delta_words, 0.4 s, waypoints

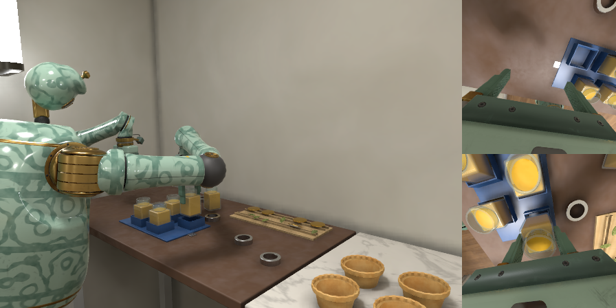R -148 330 1204, 0 100 0, 69 0 72, 56. L -421 281 1394, 1 100 0, 74 -1 -67, 110. Base. Camera 435, 0 14 99, 100 2 0

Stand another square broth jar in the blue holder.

R right 1 down 19 ccw 1 close 10 L right 0 B500500500
